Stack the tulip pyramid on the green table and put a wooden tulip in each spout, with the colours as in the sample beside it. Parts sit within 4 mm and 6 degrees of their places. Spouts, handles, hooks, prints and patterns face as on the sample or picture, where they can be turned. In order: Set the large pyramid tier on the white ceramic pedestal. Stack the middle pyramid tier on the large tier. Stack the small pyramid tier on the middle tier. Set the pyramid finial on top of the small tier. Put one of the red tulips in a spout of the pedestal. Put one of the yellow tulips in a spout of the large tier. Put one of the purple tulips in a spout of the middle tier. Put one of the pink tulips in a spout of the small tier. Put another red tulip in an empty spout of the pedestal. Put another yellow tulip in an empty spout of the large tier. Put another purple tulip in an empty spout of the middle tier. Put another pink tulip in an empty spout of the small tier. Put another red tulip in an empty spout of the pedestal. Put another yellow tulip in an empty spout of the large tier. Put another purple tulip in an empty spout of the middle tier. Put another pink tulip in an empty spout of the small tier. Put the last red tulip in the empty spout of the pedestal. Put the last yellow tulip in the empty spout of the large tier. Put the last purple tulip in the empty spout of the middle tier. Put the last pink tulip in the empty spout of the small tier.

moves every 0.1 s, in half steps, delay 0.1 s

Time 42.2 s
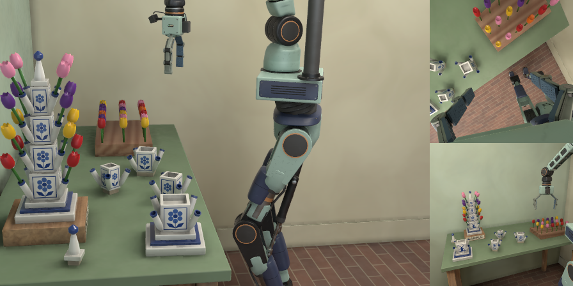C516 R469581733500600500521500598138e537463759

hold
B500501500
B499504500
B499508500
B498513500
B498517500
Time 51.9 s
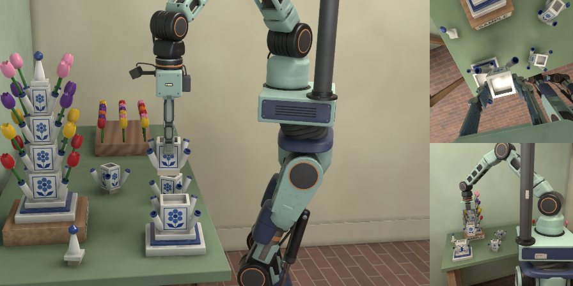C516 R473600585500600501494499600057e518485644

R515528428497496501500
R511532456
R504530481499498502500
R501514496
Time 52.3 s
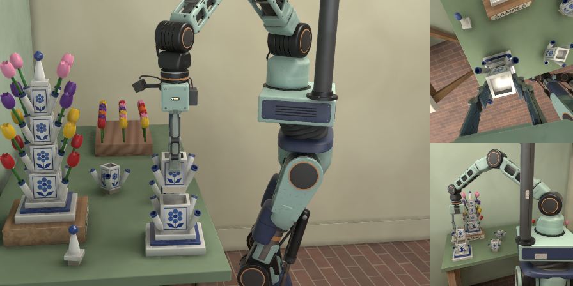C516 R476604569500600501492499600057e517495634

R500502500
hold
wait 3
R501496503
hold
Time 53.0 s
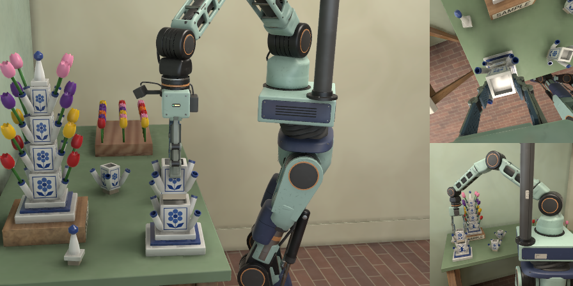C516 R477608568499600501491499600057e517496634

hold
hold
R502506501
R503514502
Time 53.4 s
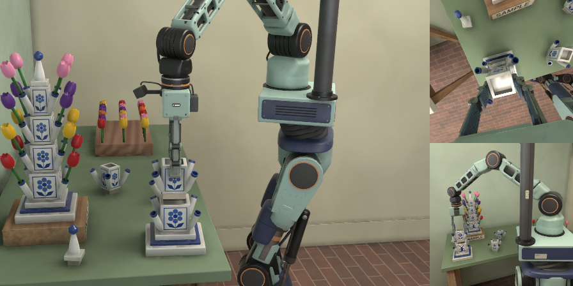C516 R477608568499600501491499600057e517496634

R503516502
R502514501
R500516500
R500516500
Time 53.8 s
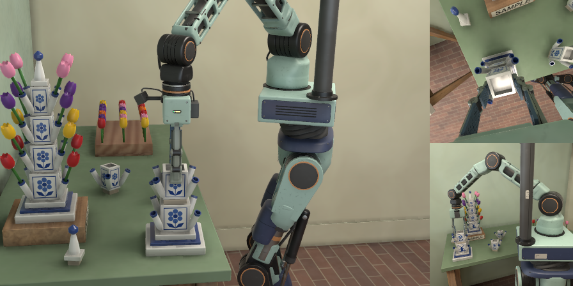C516 R477611568499600501491499600057e517497633

R500508500
hold
hold
R500502500501500498520
hold
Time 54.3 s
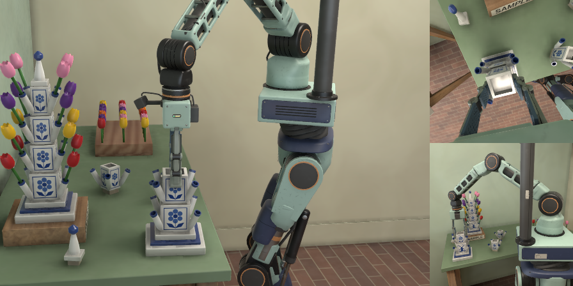C516 R477614568499600501491499600057e516498632

hold
R502500501
hold
hold
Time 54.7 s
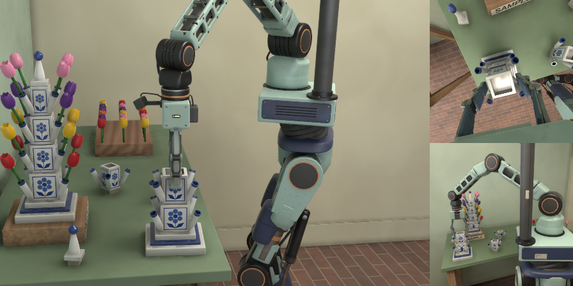C516 R477614568500600501491499600077e516499632

hold
hold
R500482500
R499462502500500500492
R498444506
